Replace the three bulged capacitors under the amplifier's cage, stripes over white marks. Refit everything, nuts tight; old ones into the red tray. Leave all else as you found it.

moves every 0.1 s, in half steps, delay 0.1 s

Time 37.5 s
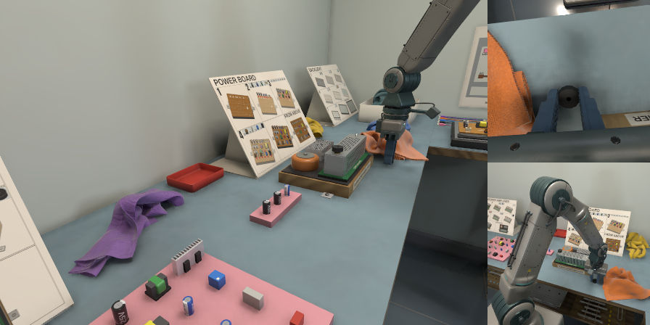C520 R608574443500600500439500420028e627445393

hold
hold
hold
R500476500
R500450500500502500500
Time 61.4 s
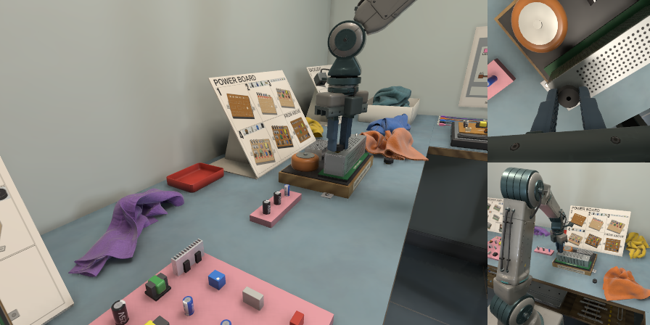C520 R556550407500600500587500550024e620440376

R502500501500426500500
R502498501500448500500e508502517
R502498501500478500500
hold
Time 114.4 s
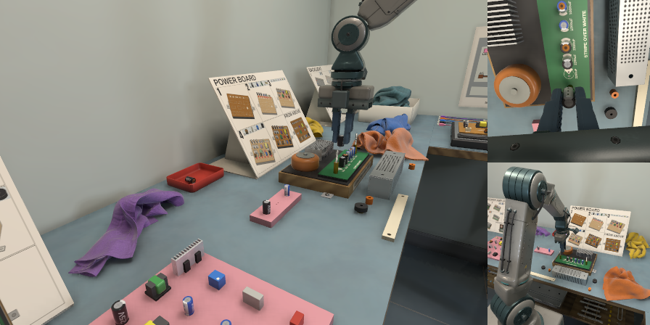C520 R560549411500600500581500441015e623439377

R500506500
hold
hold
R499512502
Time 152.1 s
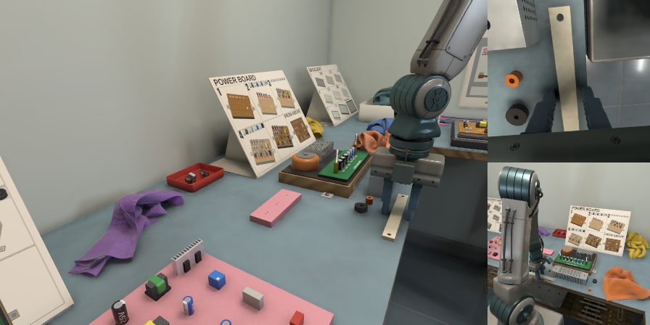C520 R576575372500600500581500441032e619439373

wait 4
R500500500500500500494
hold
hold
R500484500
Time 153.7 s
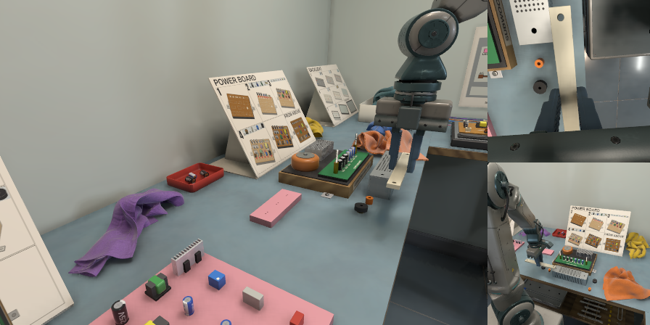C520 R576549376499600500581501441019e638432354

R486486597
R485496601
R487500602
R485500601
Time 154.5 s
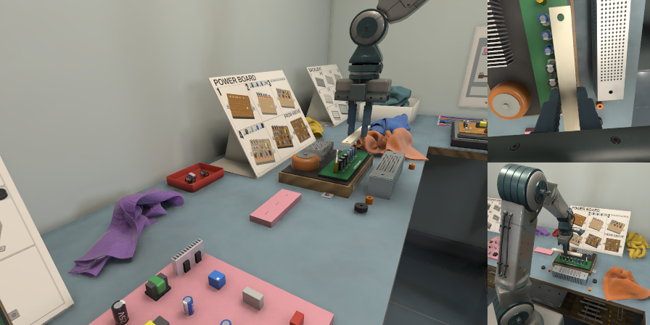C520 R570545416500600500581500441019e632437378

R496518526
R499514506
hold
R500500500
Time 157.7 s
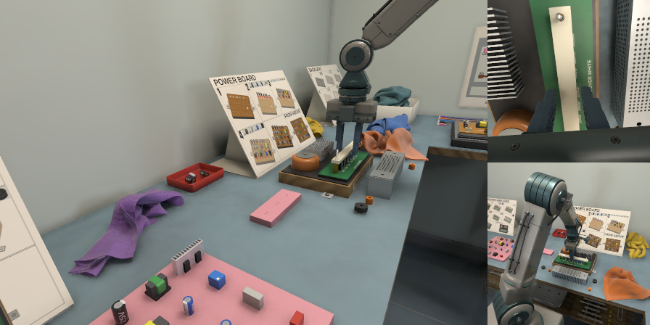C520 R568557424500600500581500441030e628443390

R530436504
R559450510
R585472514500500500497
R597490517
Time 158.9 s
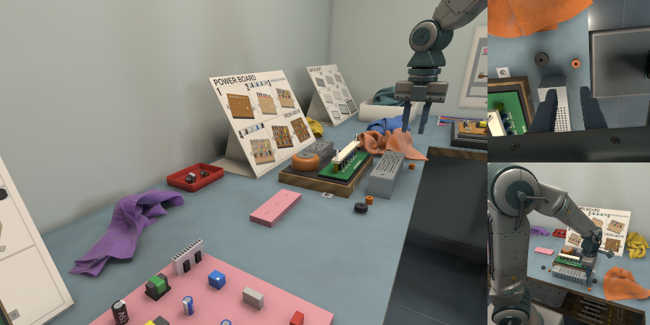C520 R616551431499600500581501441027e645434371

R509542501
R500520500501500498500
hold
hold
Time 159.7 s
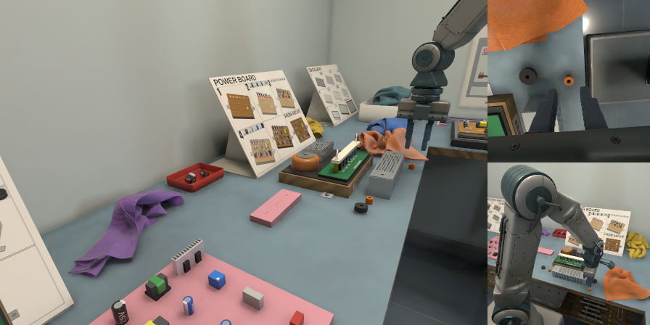C520 R619561432500600500581500441027e646437380

R500558500
R500552500
R498536499
R500516500
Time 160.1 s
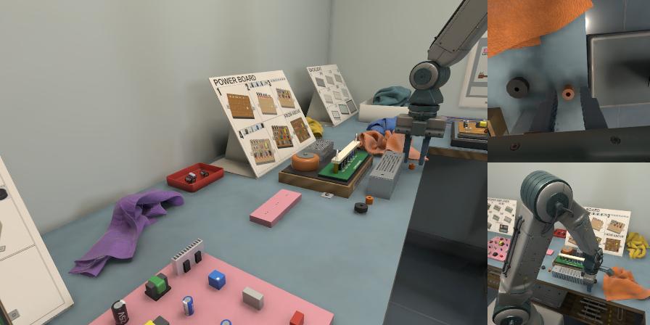C520 R619572432500600500581500441027e645441389

R500504500
R500500500
hold
R500500500500500500483
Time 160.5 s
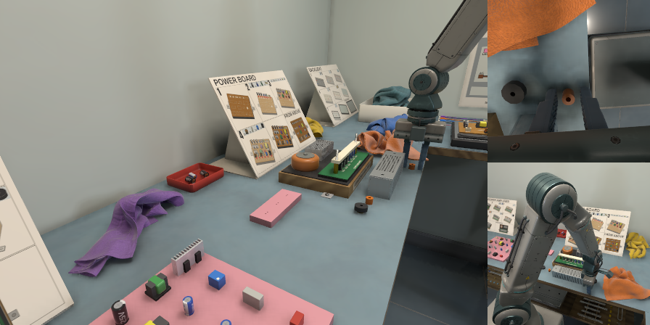C520 R619574431500600500581500441027e644442391

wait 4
R500500500500500500495
hold
hold
R500484500
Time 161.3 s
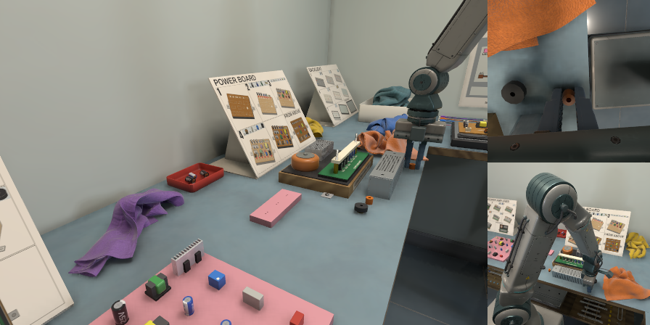C520 R619574432500600500581500441014e644442391

R500464500
R500438500
R500420500
R495406501
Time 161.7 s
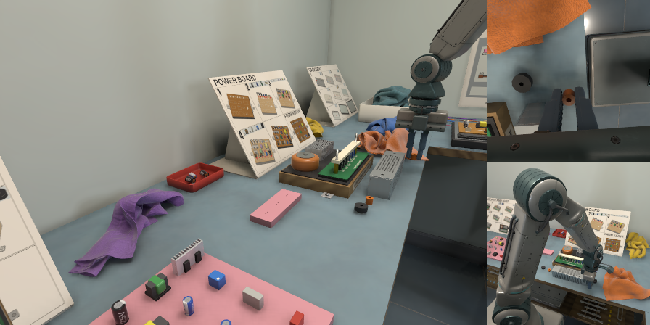C520 R619565432500600500581500441014e646439385

R482404503
R454416510
R427436516
R404464523
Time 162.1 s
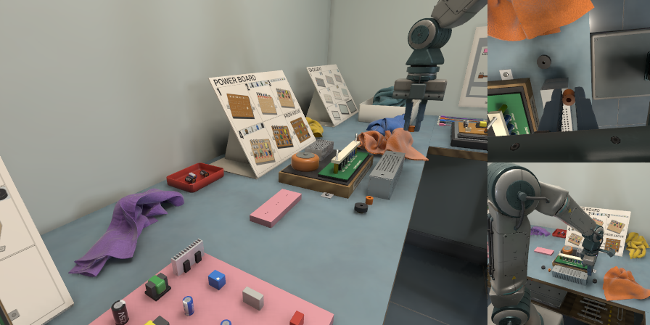C520 R612546433500600500581500441014e645434371

R396488525
R393500526e477524568
R399500523
R423500519
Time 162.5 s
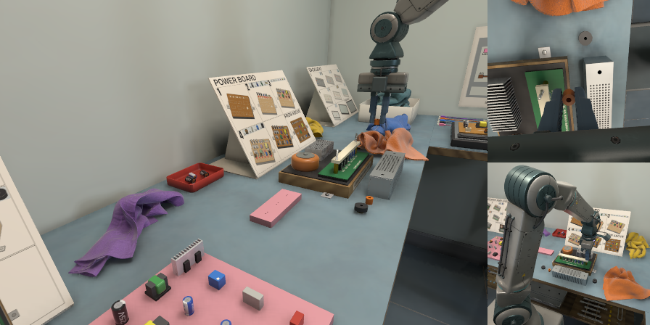C520 R590543438501600500581499441014e641438381

R451500512
R476500504
hold
R500500500
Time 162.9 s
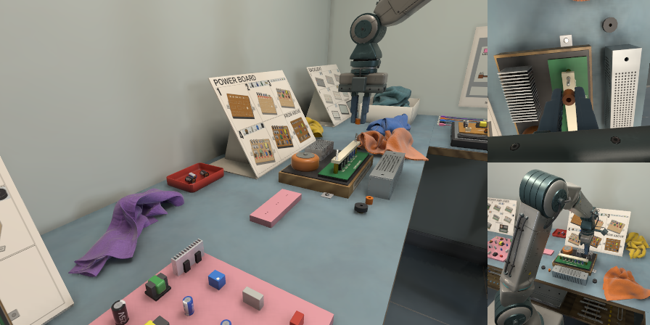C520 R581543441500600500581500441014e636441388

hold
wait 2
R499514502
R499528502
R500532500
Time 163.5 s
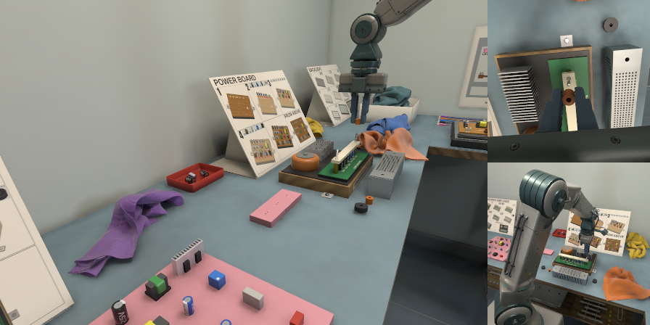C520 R581544441500600500581500441014e636441388

R500526500
R502522501
R502518501
hold
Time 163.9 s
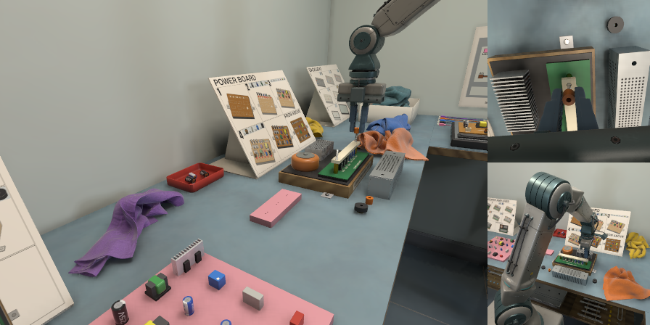C520 R581550441500600500581500441014e635443391

hold
hold
R500510500
R500522500
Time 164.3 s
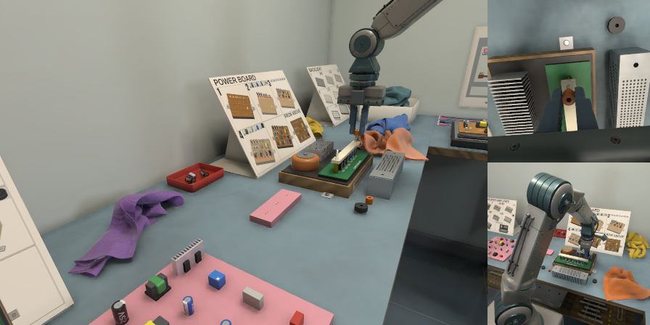C520 R581551441500600500581500441014e635443392

R500526500
R500520500
R500510500
hold
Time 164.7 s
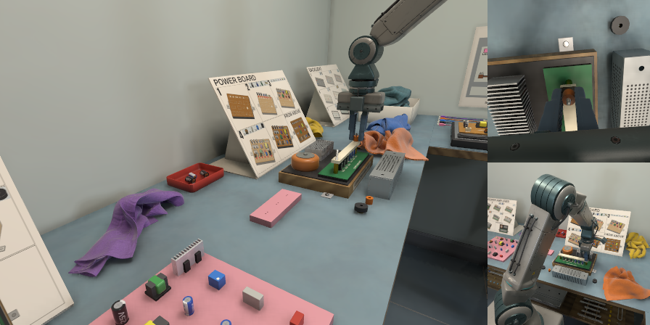C520 R581556441500600500581500441014e634444394

hold
R500500500500500500515
R500500500500500500512
hold
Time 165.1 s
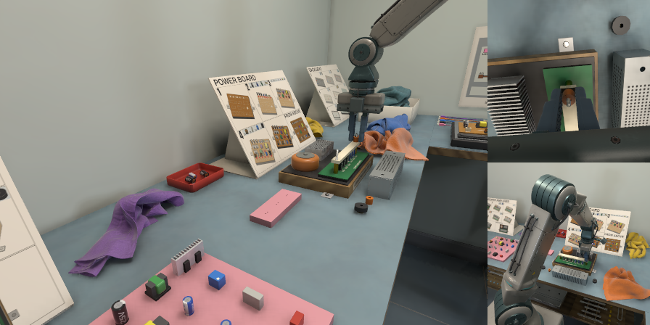C520 R581556441500600500581500441027e634445394

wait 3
R500494500
R500484500
R500468500
R498456496
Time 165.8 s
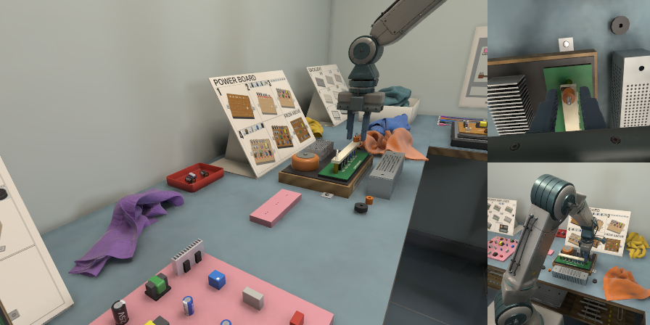C520 R581554441500600500581500441026e634444394

R495452481
R492456460500502500503
R485474428500506500500
R478490405500510500500
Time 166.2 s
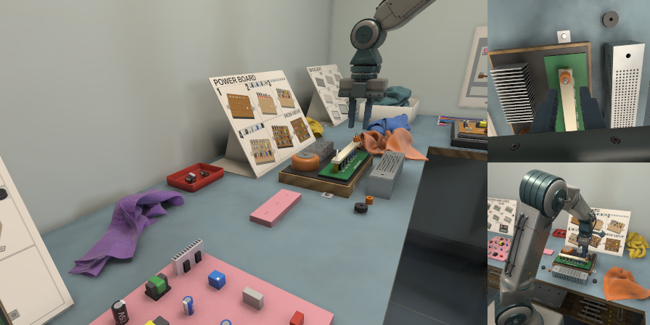C520 R580545437500600500580500441029e636440386

R476498394498514499500
R477500392498516499500
R477500392500516500500
R477502392500516500500
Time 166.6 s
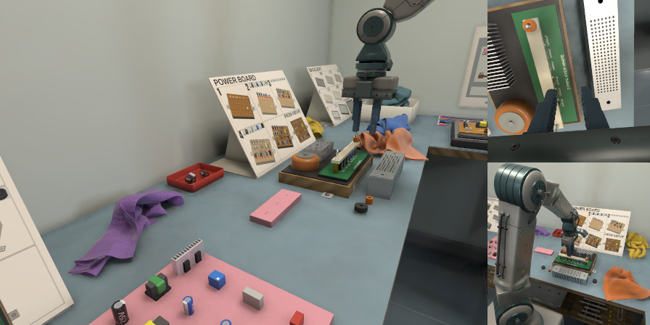C520 R575544415500600500574500433029e635436374

R476512394497516501500
R478526402497514501500
R483552424500512500500
R488574446500508500500
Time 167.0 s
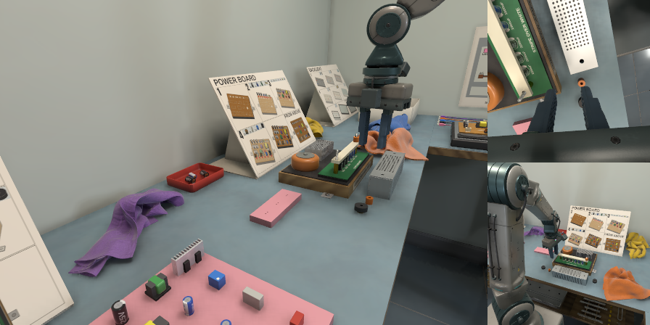C520 R570546393500600500566500425029e634434365

R493568473497504501500
R498546492
R500522500
hold
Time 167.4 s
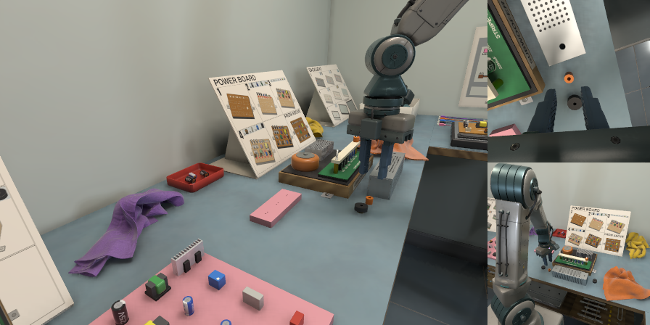C520 R568559386500600500563500422029e627437372

R500500500
hold
R500502500
R500512500
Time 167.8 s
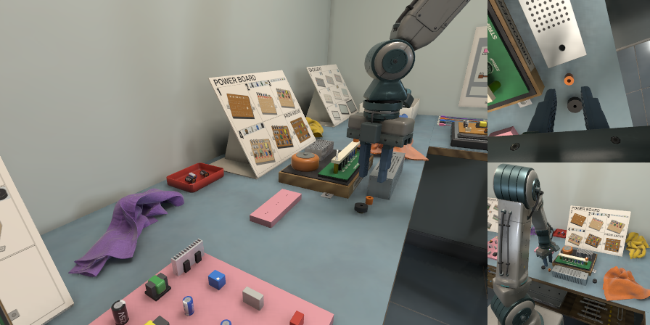C520 R568561386500600500563500423029e627437372

R500526500
R500546500
R500558500
R503552499e466522533
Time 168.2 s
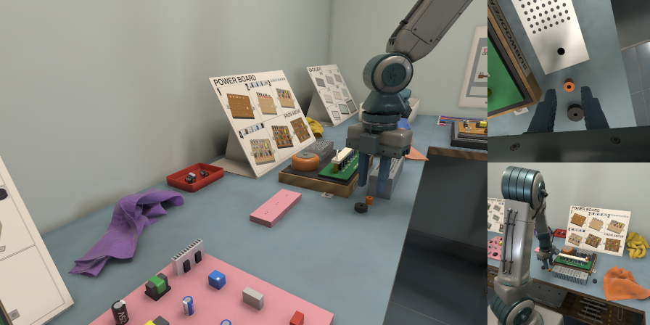C520 R569568386500600500563500423029e623439376

R503536499e477516523
R500518500
hold
R500500500
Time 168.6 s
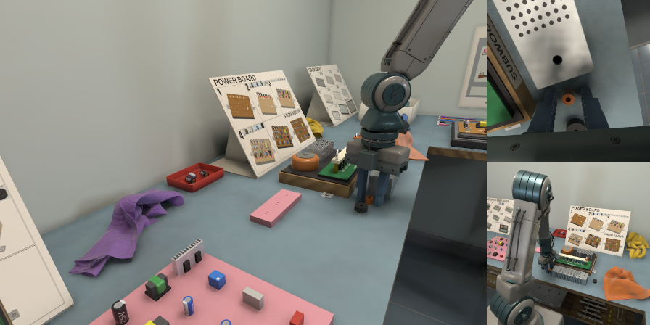C520 R569575386500600500563500423029e617443381

hold
R500500500500502500481
hold
hold
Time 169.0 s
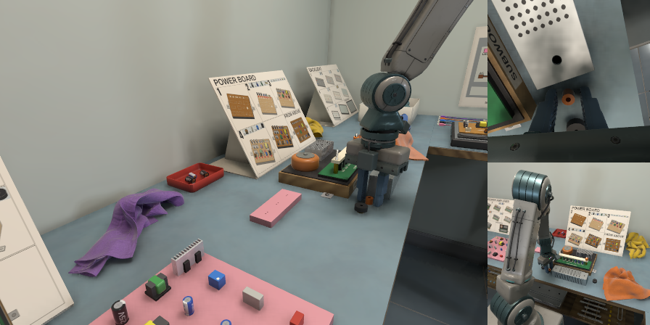C520 R569575386500600500563500422014e617443381

hold
hold
R500500500500500500495
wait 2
R502482501
R502464501
R502438501500498500500
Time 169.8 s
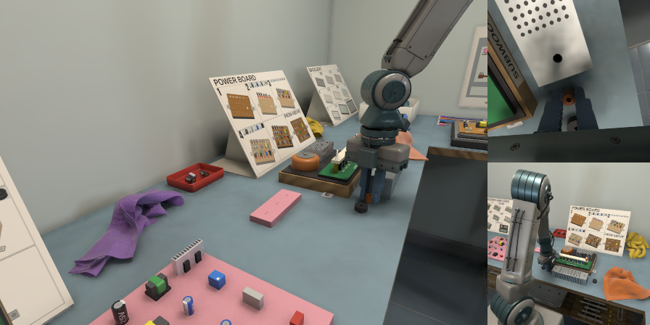C520 R569572386500600500563500422014e618442380

R499420502500494500500
R498410503500488500500
R493408512500482500500
R479418534501478498500
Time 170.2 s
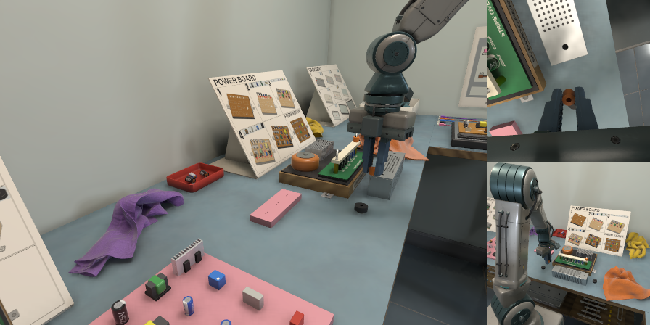C520 R568555387499600500567500426014e629436371

R466434556501476498500
R455460573498478499500
R452484579500482500500
R462498563500488500500
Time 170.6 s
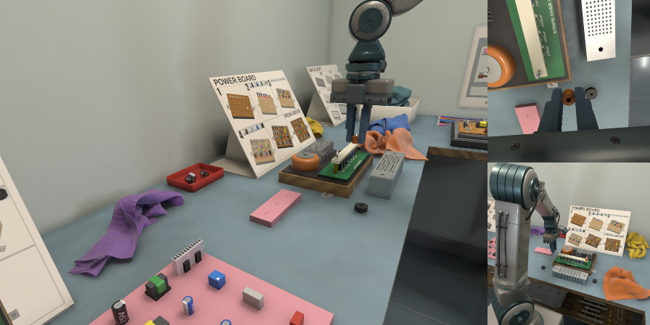C520 R561543399500600500578500438014e631436372

R475500541
R489500519
hold
hold
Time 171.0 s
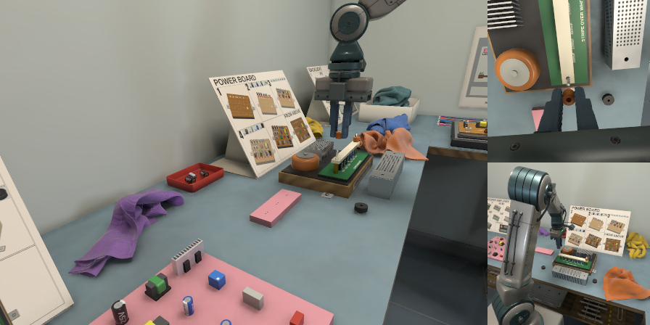C520 R556543407500600500581500441014e627439380

R502500501
R502502501
R500514500
R499526502
R499530502
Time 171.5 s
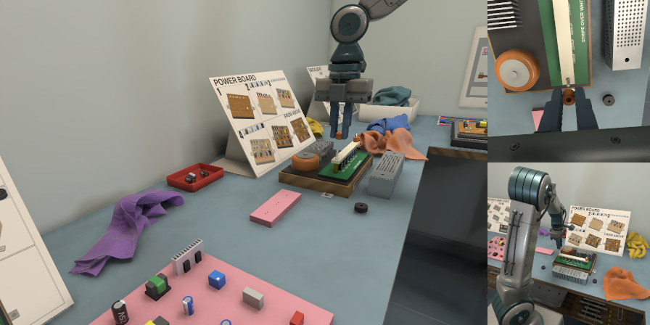C520 R556544407500600500581500441014e627440381

R500528500
R501522498
R500516500
hold
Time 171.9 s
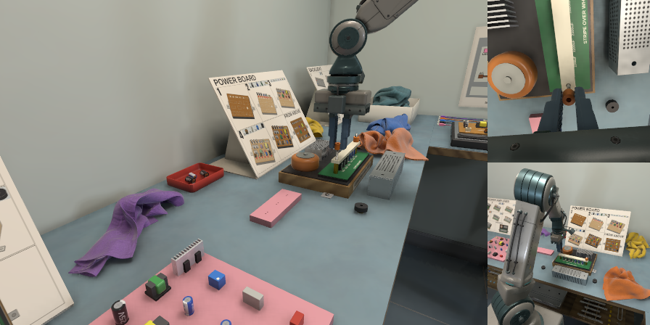C520 R556550407500600500581500441014e625441383

R500502500
hold
hold
R500510500
R500522500
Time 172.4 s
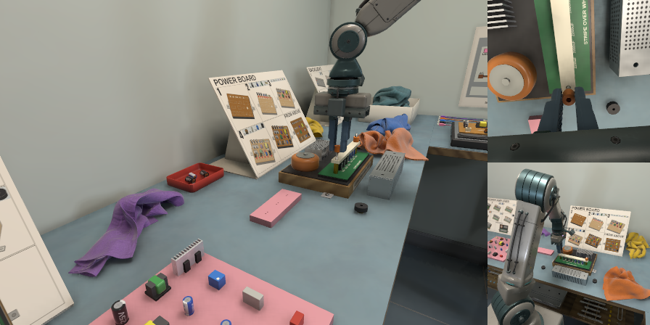C520 R556551407500600500581500441014e624442384

R500524500
R500520500
hold
R500504500
